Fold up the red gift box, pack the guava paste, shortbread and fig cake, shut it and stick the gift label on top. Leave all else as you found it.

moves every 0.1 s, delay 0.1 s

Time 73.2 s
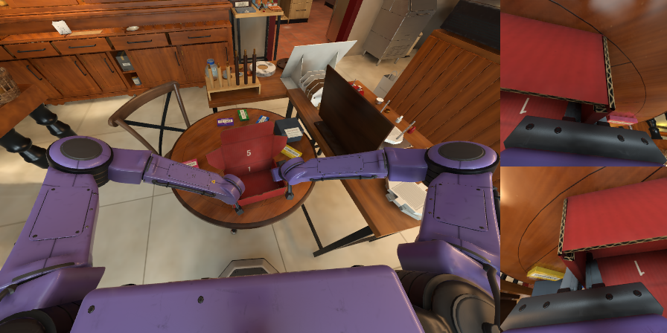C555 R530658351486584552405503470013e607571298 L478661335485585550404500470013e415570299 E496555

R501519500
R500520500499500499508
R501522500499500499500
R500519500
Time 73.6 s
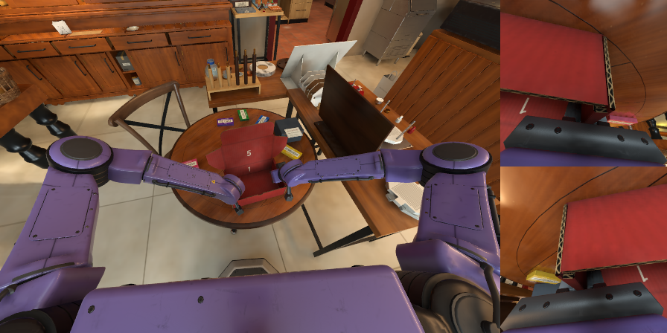C555 R531661351487585552405504470015e606572299 L478661335485585550404500470013e415570300 E496555

R500518501500499500500e498513501
R500516501e500511500
R500512501501499501500
R500507502502499502500
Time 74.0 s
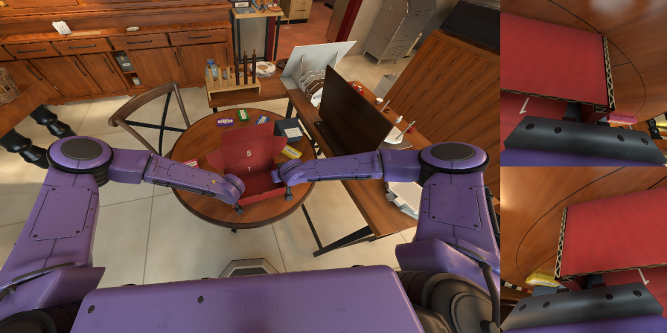C555 R531661351487586550405503470015e606572300 L478661336485585550405500470013e416570300 E496555

R500503502502500503500
R499500502502500503500
R499499502502499503500
hold
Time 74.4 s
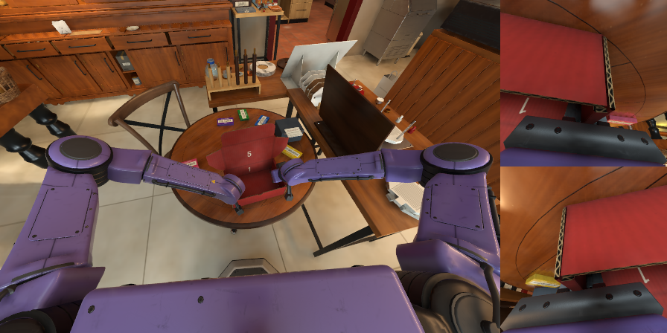C555 R530661350486586549404501470014e607572298 L478661335485585550404500470013e415569299 E496555

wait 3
L500500501500500500500
hold
hold
R499501501501499501508
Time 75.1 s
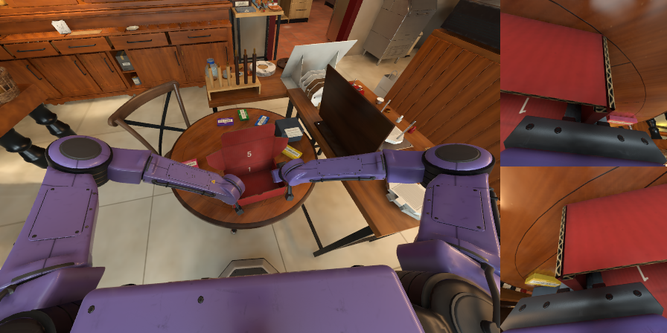C555 R530661350485585550405500470014e607572298 L478661335485585550404500470013e415569299 E496555

R499501500501499501540 L500500500500500500540
R500501500501500501540 L500500500500500500540
R500501500501500500535 L500501500500500500539
hold
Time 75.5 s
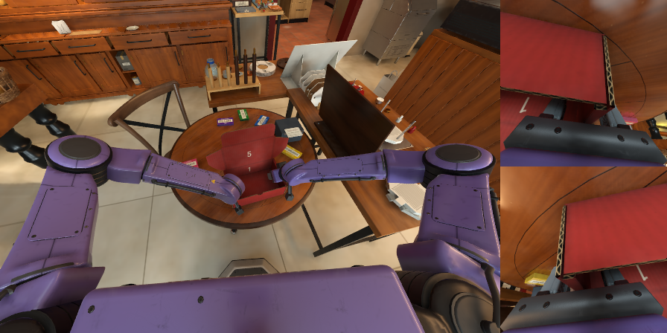C555 R530661350484585550405500470054e607572298 L478660335485585550404500470054e415569299 E496555

hold
hold
R499493500 L500493500
R500472500 L500471501501500501500
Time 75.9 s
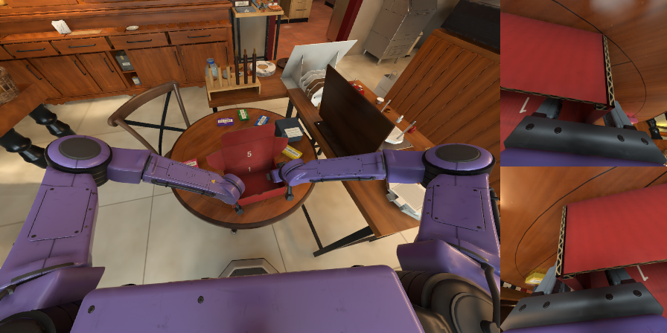C555 R530660350485585550405501470066e607572298 L478660335485585550404500470066e415569299 E496555

R502451499500500501500 L498451501500502501500e487472492
R506438494498500500500 L491441501499506502500
R516440485494501499500 L480447501495513503500
R531451470488502497500e529477466 L463463503491523505500
